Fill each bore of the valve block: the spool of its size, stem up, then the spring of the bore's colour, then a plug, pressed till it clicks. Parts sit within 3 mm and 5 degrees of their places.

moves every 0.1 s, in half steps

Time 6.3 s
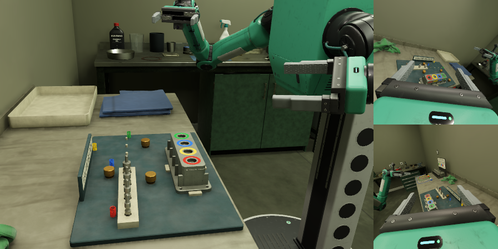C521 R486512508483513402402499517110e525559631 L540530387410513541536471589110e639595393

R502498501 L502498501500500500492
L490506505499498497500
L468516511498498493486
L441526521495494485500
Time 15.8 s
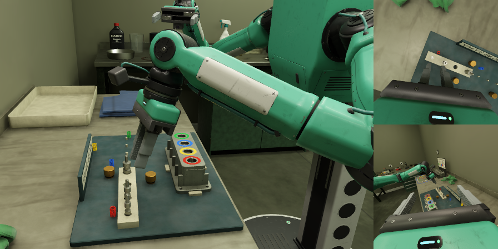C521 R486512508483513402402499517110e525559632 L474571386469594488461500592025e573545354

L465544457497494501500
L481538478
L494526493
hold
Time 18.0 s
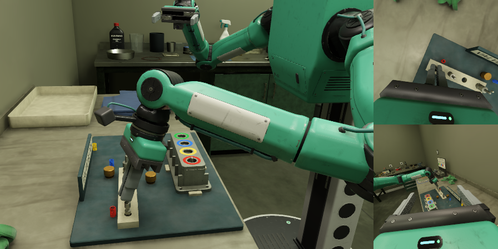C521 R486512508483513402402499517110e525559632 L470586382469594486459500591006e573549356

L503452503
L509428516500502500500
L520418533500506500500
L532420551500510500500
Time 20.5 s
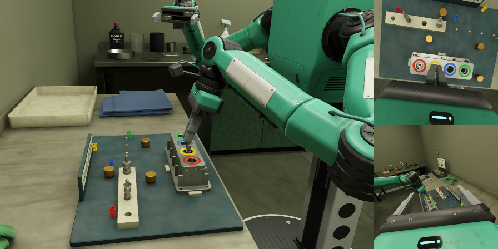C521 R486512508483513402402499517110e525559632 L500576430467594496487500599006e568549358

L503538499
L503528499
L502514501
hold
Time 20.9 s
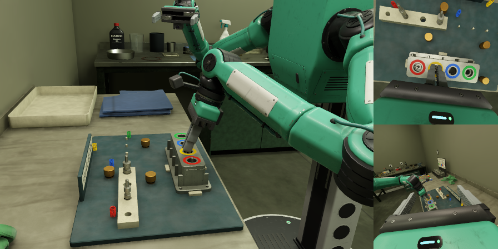C521 R486512508483513402402499517110e525559632 L500582430466594496488500599006e571552357

hold
hold
L503498499500500500511
hold
hold
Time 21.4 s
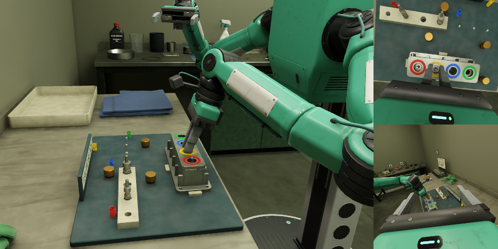C521 R486512508483513402402499517110e525559632 L500582430467594496488500599017e571551357

hold
L502488501
L499470502
L484452498500500500504
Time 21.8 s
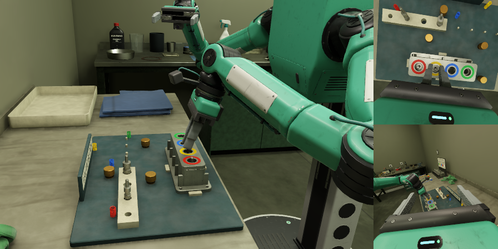C521 R486512508483513402402499517110e525559632 L500579430467594496488500599017e570551357

L458440493
L432448487500498500507
L415468483
L406490482
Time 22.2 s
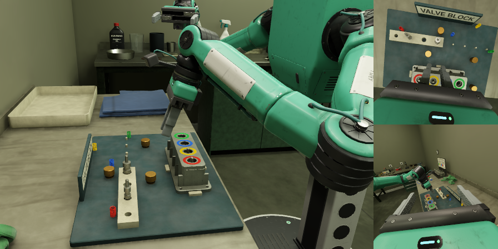C521 R486512508483513402402499517110e525559632 L484570427467594496487500599024e561548361

L406506482
L413520482499498502500
L423528484
L440532488499500502503
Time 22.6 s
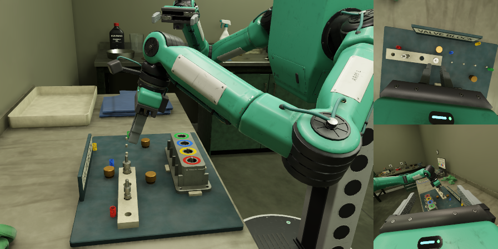C521 R486512508483513402402499517110e525559632 L468574424468594495486500599024e553549366

L464528493
L484520496
L496510499
L502502501
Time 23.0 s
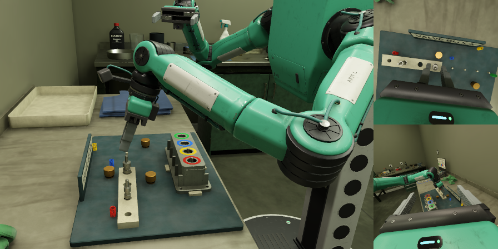C521 R486512508483513402402499517110e525559632 L463578423467594496486500599027e551550368

hold
hold
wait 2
L502514501
L503530503
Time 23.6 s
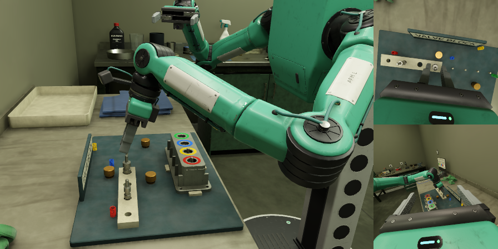C521 R486512509483513402402499517110e525559632 L463581423467594495486500599027e551551368

L503534503
L502526501
L502514501
L502504501
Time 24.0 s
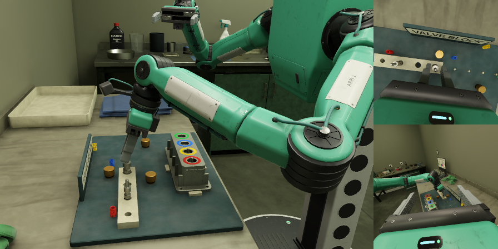C521 R486512508483513402402499517110e525559632 L463586423467594495486500599027e553553368

hold
L502498501500500500473
hold
hold
hold
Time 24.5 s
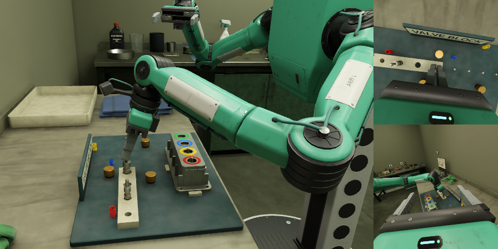C521 R486512508483513402402499517110e525559632 L463586423467594496486500599006e553553368

hold
hold
L503474499
L506450502
L519426511500502500500
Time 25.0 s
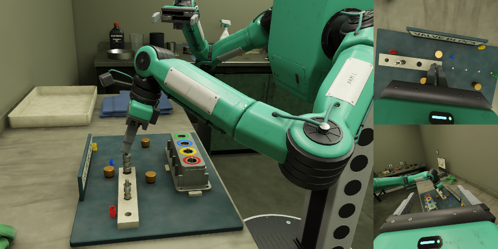C521 R486512508483513402402499517110e525559632 L463581423467594496486500599006e552552368

L541418522500504500500
L565426533500506500500
L580446543500508500500
L591468549501510498500
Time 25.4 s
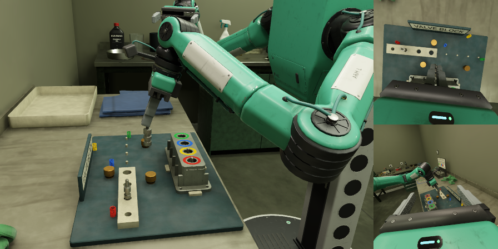C521 R486512508483513402402499517110e525559632 L477565431466594497491500600006e552547366

L593484550501512498500
L593498550501510498500e515488484
L584508544501508498500e510478485
L562516529e511492489
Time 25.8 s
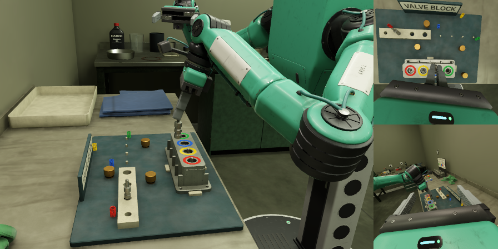C521 R486512508483513402402499517110e525559632 L495566440467594499498500600006e554545363

L536522518e507506498
L516516508
hold
hold
hold
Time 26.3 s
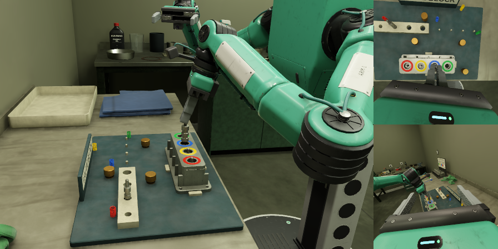C521 R486512508483513402402499517110e525559632 L498568442467594499498500600006e556546363

L503508499
L503520499
L503528499
L502530501
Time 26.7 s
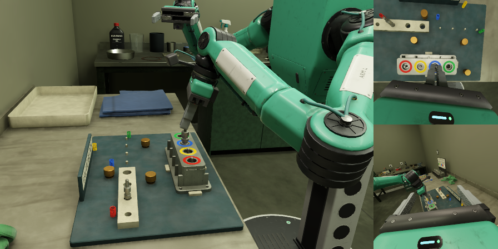C521 R486512508483513402402499517110e525559632 L498572442467594499498500600006e557547363

L502536501
L503542499
L503536499499502502500
L504528501
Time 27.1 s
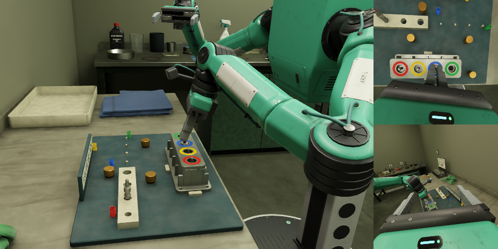C521 R486512508483513402402499517110e525559632 L498580442467594500498500600006e560551362

L504514501
hold
hold
L503498499500500500511
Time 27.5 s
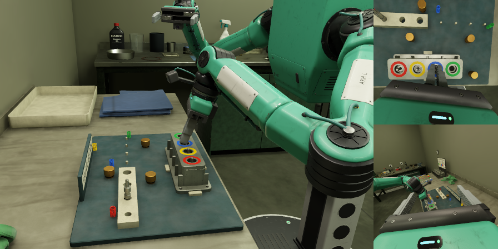C521 R486512508483513402402499517110e525559632 L498582442466594499499500600006e560551362

hold
hold
L502498501
L502494501
L501474498
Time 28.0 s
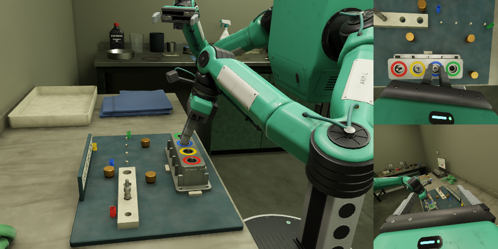C521 R486512508483513402402499517110e525559632 L498582442467594499499500600017e560551362

L495452492500498500503
L481436471500492500500
L466436447500488500500
L453452425500484500500
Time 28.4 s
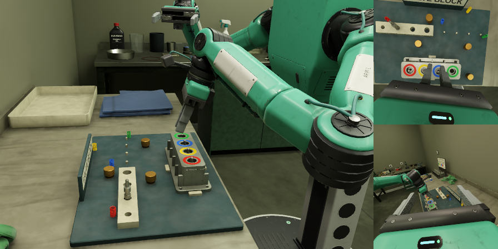C521 R486512509483513402402499517110e525559632 L494571436467594498494500600020e559546361

L446474411500482500505
L441492405500480500500
L443504408499480502500
L443516408499480502500
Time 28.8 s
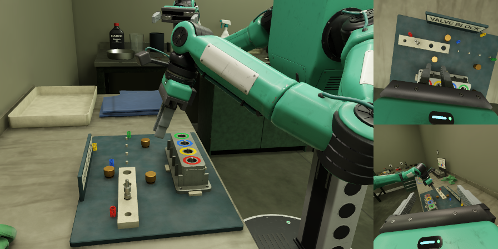C521 R486512508483513402402499517110e525559632 L482568417468594494480500598025e563542357

L444522411499482502500
L450528417499484502500
L455532427499486502500
L468532448
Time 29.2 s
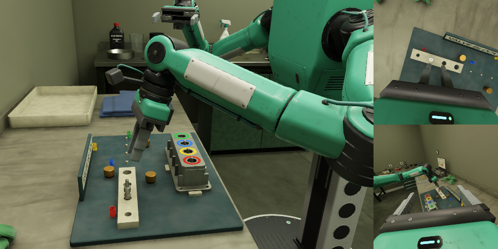C521 R486512508483513402402499517110e525559632 L471574400468594490469500595025e566543356

L483528470
L493516489
L499504497
hold
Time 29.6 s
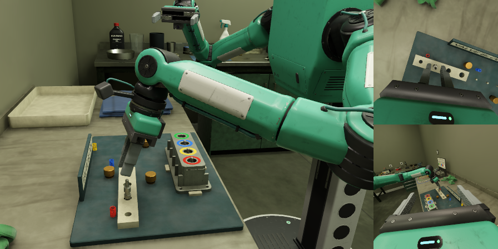C521 R486512508483513402402499517110e525559632 L468579396468594490468500595025e566544356

hold
L504498501500498500500
L502500501
L501512503
L500528504
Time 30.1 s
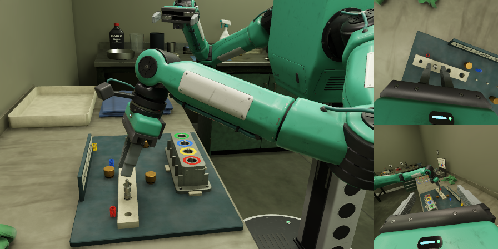C521 R486512508483513402402499517110e525559632 L468580396468594489467500594025e566544357

L502534505
L503528503
L502514501
L502502501
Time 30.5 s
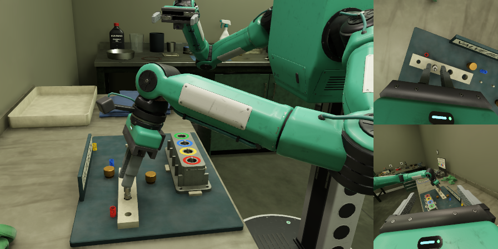C521 R486512508483513402402499517110e525559632 L468586396468594489467500594025e567546357

hold
L502498501498500499475
hold
hold
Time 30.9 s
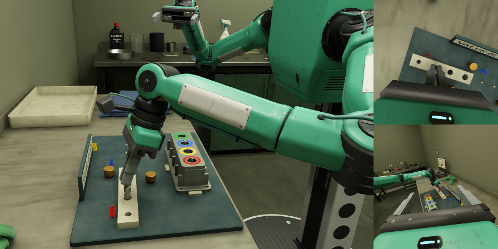C521 R486512508483513402402499517110e525559632 L468586396469594489467500594006e566546357

hold
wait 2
L502474501
L504448506
L511422523502506501500
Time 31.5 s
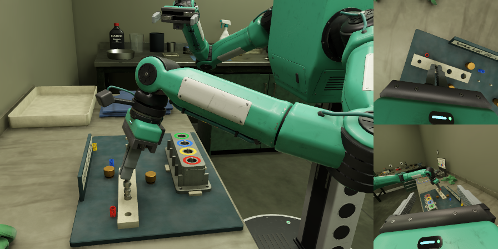C521 R486512508483513402402499517110e525559632 L468582396469594489467500594006e566545357

L522416544500510500500e484470498
L533422566500516500500
L541438584500518500500
L546458594500522500500
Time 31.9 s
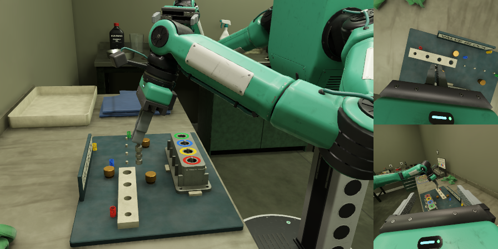C521 R486512508483513402402499517110e525559632 L474565409467594492477500597006e562540357

L548470601500524500500
L549482602501524498500
L551490602501524498500
L551500602501522498500
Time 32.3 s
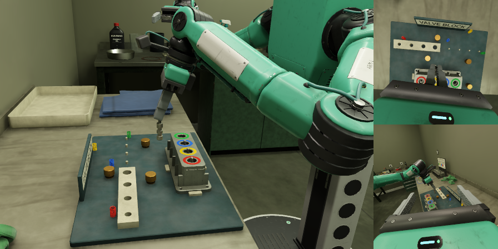C521 R486512508483513402402499517110e525559632 L484561430466594498494501600006e556541361

L549506602500522500500
L547516597500518500500
L541522584503514499500
L531528559503510499500
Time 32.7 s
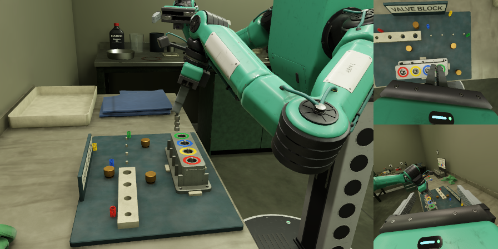C521 R486512509483513402402499517110e525559632 L493563448466594501506501600006e547545369

L520526533
L510518512
hold
hold
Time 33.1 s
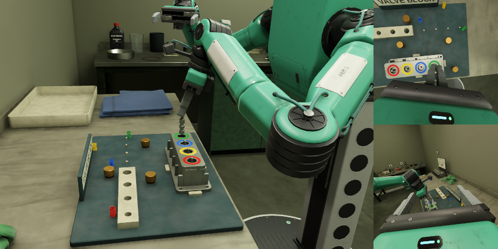C521 R486512508483513402402499517110e525559632 L496568454467594503509500600006e546548371

hold
L503508499
L503520499
L503528499
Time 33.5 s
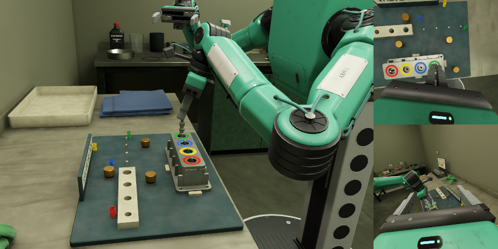C521 R486512509483513402402499517110e525559632 L496571454467594503509500600006e547549370

L503530499
L503536499
L503542499
L503538499
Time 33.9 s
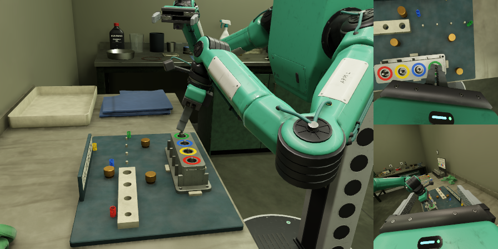C521 R486512509483513402402499517110e525559632 L496578454467594503509500600006e550552370

L502530501
L502514501
hold
hold
L503498499500500500511
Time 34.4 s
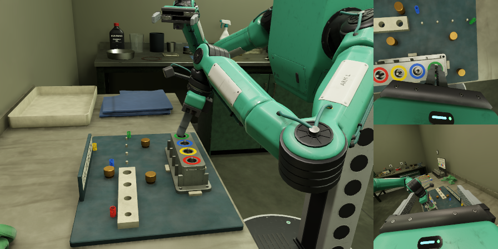C521 R486512509483513402402499517110e525559632 L496582454467594503509500600006e551554370

hold
hold
hold
L502494501
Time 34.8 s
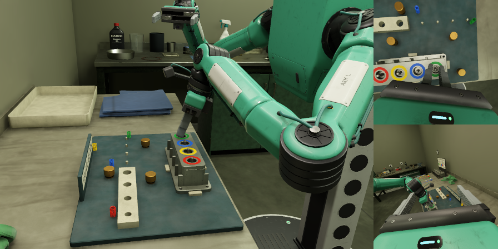C521 R486512509483513402402499517110e525559632 L496582454467594503509500600017e552554370

L501474498
L497450490499498502503
L486430469499496502500
L474424443500492500500
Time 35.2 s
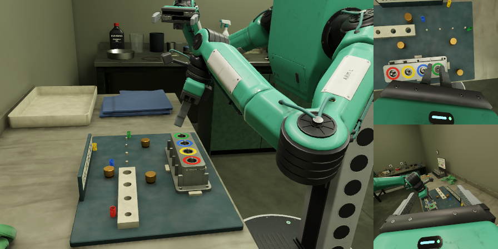C521 R486512509483513402402499517110e525559632 L494571449466594502507500600020e550550369

L464442420500490500500
L456466407500488500504
L452488399500488500500
L453502397500488500500
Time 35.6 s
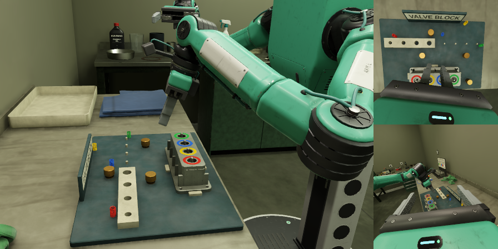C521 R486512508483513402402499517110e525559632 L484566430467594500499500600024e557543361

L451512396499486502500
L453520397499484502504
L454526400499486502500
L455532404497486501500e519494488
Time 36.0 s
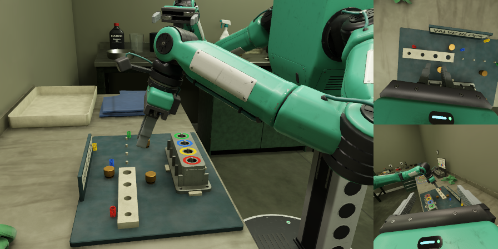C521 R486512508483513402402499517110e525559632 L474571408467594497489500599028e565542357

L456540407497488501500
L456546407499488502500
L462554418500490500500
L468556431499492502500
